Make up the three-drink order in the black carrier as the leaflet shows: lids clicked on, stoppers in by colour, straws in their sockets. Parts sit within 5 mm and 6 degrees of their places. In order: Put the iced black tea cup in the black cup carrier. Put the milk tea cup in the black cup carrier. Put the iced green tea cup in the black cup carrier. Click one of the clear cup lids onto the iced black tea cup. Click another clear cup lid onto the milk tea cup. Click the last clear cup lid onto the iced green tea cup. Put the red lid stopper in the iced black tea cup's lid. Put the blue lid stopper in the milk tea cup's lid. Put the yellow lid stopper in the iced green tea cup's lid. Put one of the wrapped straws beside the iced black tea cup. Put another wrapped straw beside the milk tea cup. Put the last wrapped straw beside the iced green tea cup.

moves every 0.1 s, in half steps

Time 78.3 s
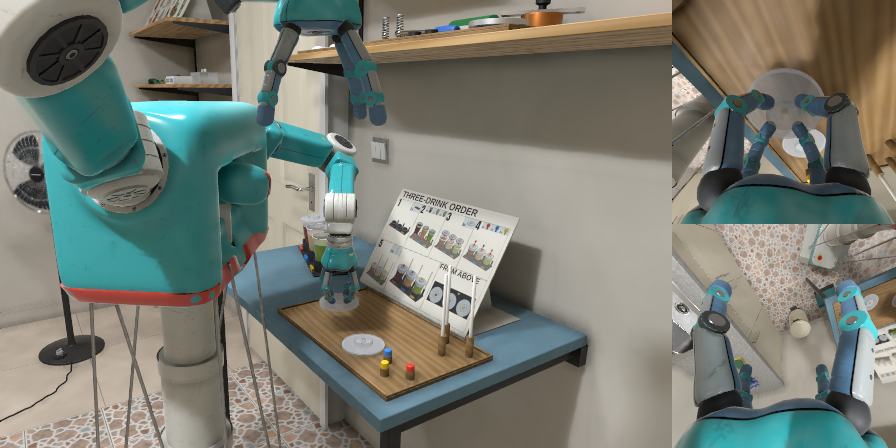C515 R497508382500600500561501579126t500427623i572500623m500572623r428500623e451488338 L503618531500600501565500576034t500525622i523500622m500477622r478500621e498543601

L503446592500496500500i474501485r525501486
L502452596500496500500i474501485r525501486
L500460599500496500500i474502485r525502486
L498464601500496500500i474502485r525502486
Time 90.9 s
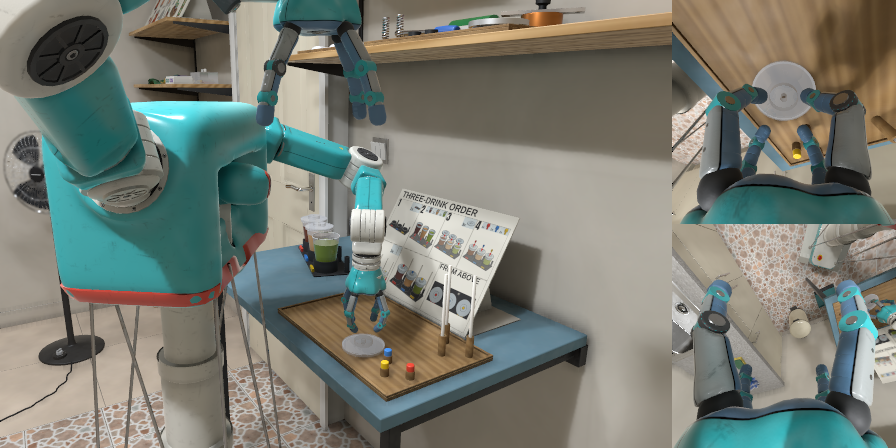C515 R496508382500600500561501579126t500427623i572500623m500572623r428500623e451488339 L516623500500600501566500575052t500532623i532500623m500467623r468500623e515551571

L498534500e495516494
L498540500
L498534502
L498522502
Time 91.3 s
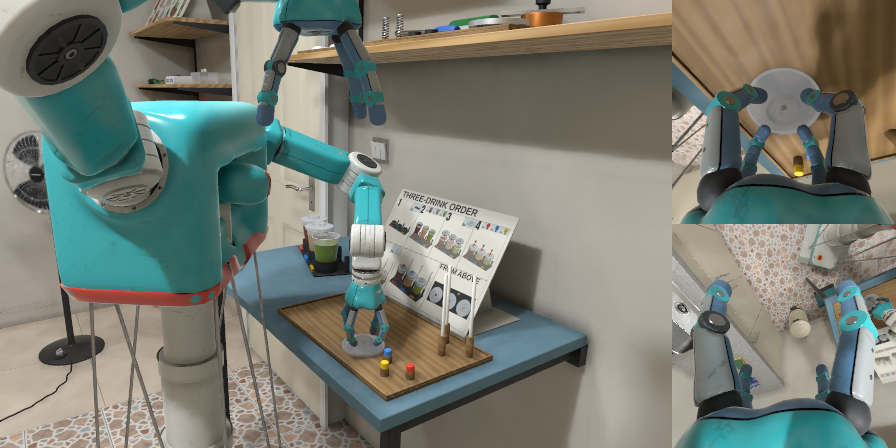C515 R496508382500600500561501579126t500427623i572500623m500572623r428500623e451488338 L516631501500600501566500575052t500532623i532500623m500467623r468500623e514555570

L500508500
hold
L498500500r499500501
Lr498500501
Lt500496500i496500500m500504500r503500501
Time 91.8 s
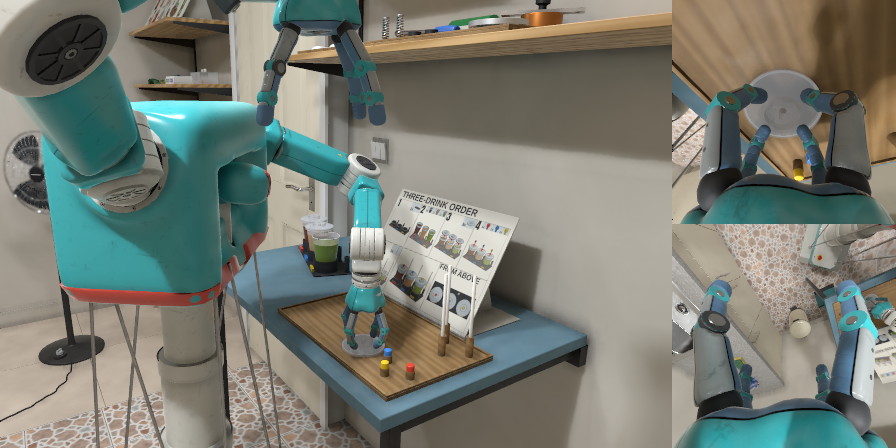C515 R496508382500600500561501579126t500427623i572500623m500572623r428500623e451488338 L516632500500600500566500575051t500532623i532500623m500467623r469500623e514556570

Lt500489500i488500500m500512500r511500500
Lt500493500i493500500m500507500r506500500
Lt500494498i490500497m500509497r510500497
Lt500490495i480500491m500517492r519500492
